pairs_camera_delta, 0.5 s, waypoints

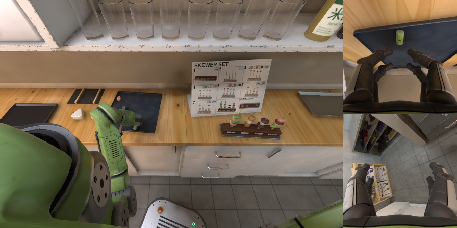R 641 430 381, 43 89 14, -70 23 68, 126, tips 18 -74 147, 18 74 147, -18 74 147, -18 -74 147. L -193 24 737, 15 7 99, -97 -20 16, 31, tips 18 23 147, 18 -23 146, -18 -23 146, -18 23 146. Base. Head 19 52. Camera 666, 0 -61 -79

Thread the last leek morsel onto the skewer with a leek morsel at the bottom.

R: position x=+0 y=+0 z=+0 thumb thumb_x=+0 thumb_y=+0 thumb_z=+0 index index_x=+0 index_y=+0 index_z=+0 middle middle_x=+0 middle_y=+0 middle_z=+0 ring ring_x=+0 ring_y=+0 ring_z=+0 | L: position x=+2 y=+13 z=+18 rotation rx=+0.4 ry=-0.1 rz=+0.0 grip=+1 thumb thumb_x=+0 thumb_y=+1 thumb_z=+0 index index_x=+0 index_y=+0 index_z=+0 middle middle_x=+0 middle_y=+0 middle_z=+0 ring ring_x=+0 ring_y=+0 ring_z=+0 | base forward=+0 left=+0 turn_left=+0.0 | head pan=+0.1 tilt=+0.0
